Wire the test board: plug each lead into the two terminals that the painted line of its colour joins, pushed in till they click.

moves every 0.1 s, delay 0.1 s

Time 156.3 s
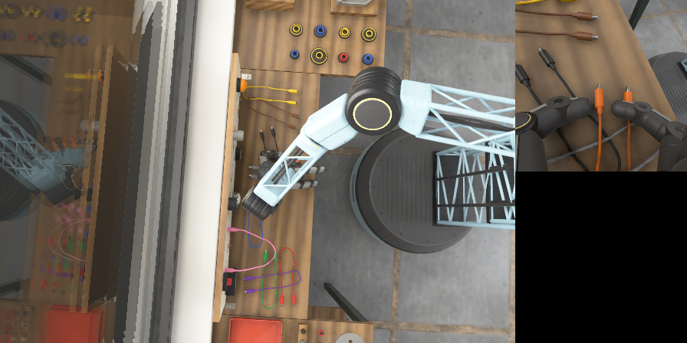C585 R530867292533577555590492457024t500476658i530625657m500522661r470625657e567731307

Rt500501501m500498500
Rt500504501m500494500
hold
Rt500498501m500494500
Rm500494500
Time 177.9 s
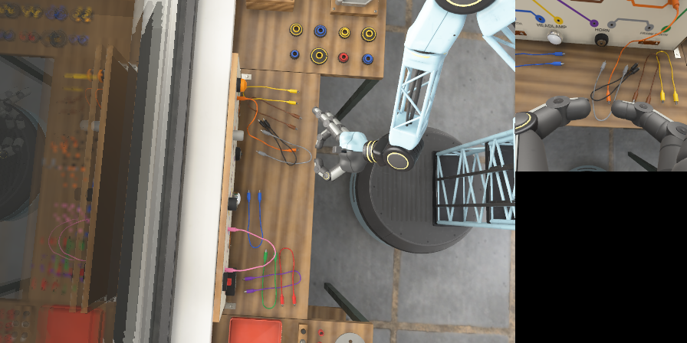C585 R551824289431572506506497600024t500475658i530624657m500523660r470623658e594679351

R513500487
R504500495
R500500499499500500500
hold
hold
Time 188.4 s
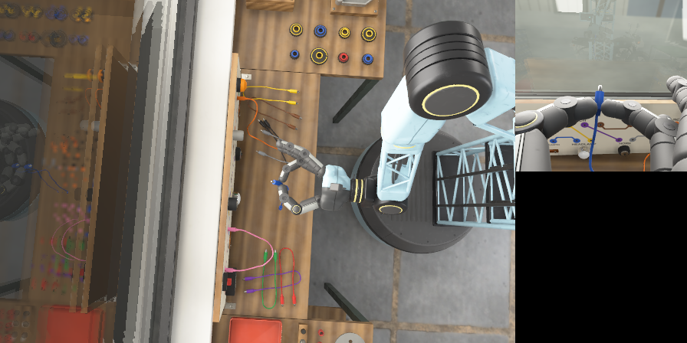C585 R520780264402513511511501599004t500483659i530593676m500510661r470594677e575665300

R513528452499502490500r500500499
R512529453499501489500
R506532459500501487500t500511493m500483489
R496536466501502485500t500513492m500480487r500501500
R487539474501503483500t500515491m500477485
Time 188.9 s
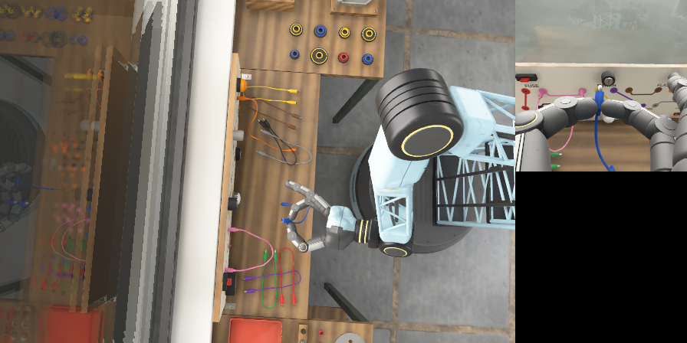C585 R526794242405529514514500599004t500483659i530594676m500510661r470594676e568676286

R482540481501503481500t500516489m500475482
R480540484501503480500t500518488m500472480
R478539485501504480500t500520486m500470477
R477540485501504480500e495517496
R476542488500504482500
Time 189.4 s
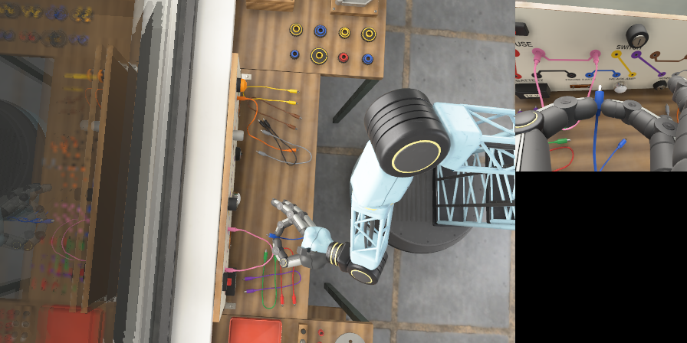C585 R517818229422559522520491598004t500483659i530594676m500510661r470595676e566683280

R472542496500503486500
R468542505
R467537511500500497500
R468529512
R471519509
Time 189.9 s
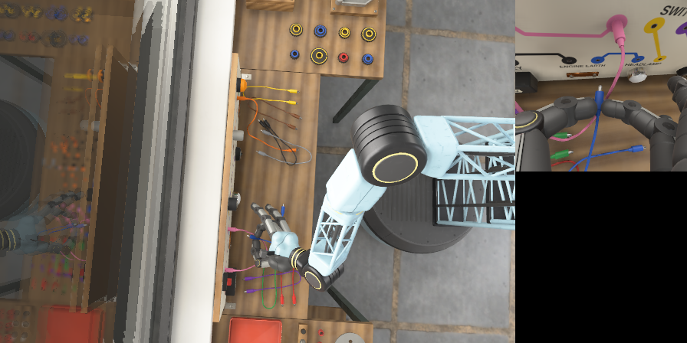C585 R502840228437573526523485596004t500483659i530594676m500510661r470595676e563698278

R475511505
R483505503
R492500502t500520487m500471478r500499500
Rt500517489i500497502m500475483r500496502
Rt500513492i500494503m500480487r500494502
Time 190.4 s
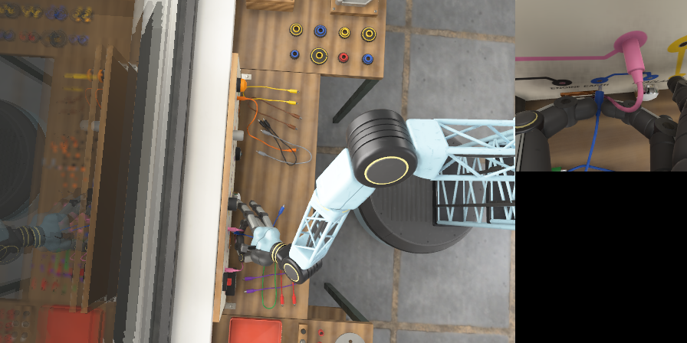C585 R491846230437573526522485596004t500483659i530594676m500510661r470595676e562704277

Rt500511493i500496502m500483490r500496501
Ri500500499r500500499
R499500500i500503499r500503499
R496500500
R493500500
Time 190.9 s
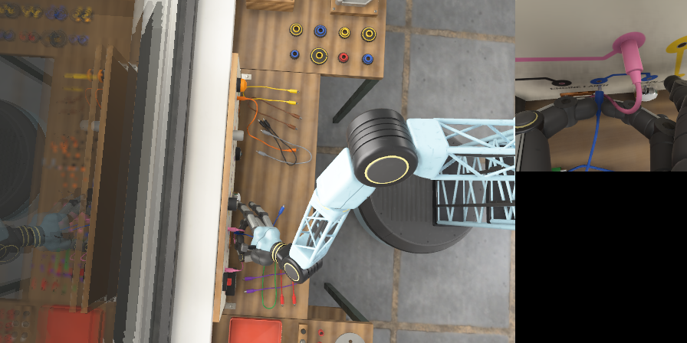C585 R491846230437573526522485596004t500483659i530591678m500510661r470591677e562704277

R494499500500500501500i500501499r500502500
R496498500500500502500
R498499501501498506500t500513492i500501499m500480487
R499500501502497509500t500515491m500477485e499510499
R501501501502496512500t500517489m500475482r500500499
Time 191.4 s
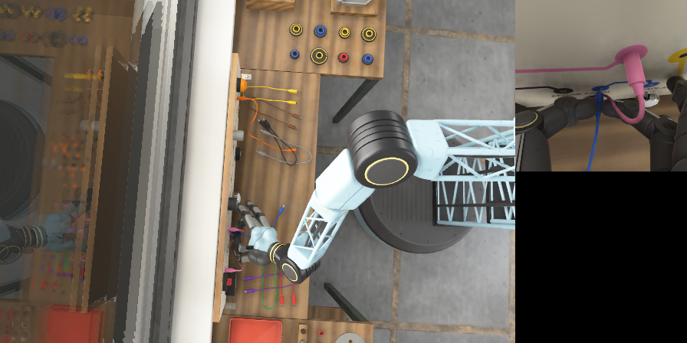C585 R489845230434570525522486597004t500483659i530594676m500510661r470595677e562705277

R501500501502496514500t500513492i500498501m500480487r500499500
R501501501503496514500t500511494m500483490r500498500
R501501501503496514500t500512493i500499500m500482489r500499500
R501501501502495514500i500501500m500483490
R501501502502495514500t500511493r500501500
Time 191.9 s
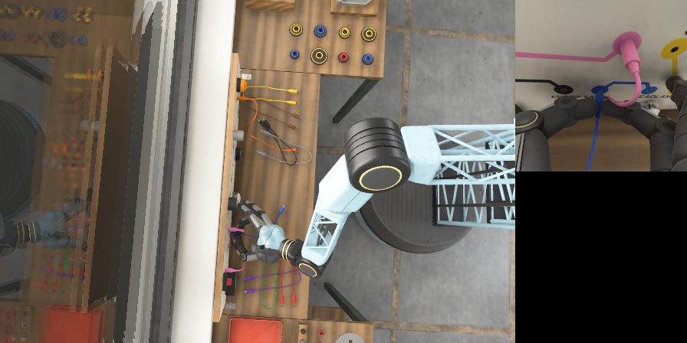C585 R489846231418552523518486597004t500483659i530592677m500510661r470593677e562712274

R500501502502496514500t500513492m500480487
R500501501502496514500t500511493m500483489
R500501502502496514500t500512493m500482488
R499501502502496514500t500511493m500483489
R499502502502496514500t500512493m500482488
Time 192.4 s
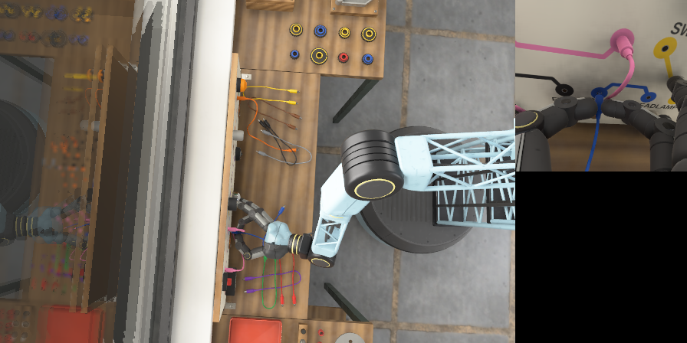C585 R489846231406529517513487598004t500483659i530594677m500510662r470594677e562722270

R500502501502496514500t500514491i500501499m500479486r500501500
R500501501502497514500t500516490m500476484
R500501501502498514500t500518488m500474481
R499501501501499513500t500516490i500499500m500476484r500499500
R499501501501499510500t500515491i500499501m500477485
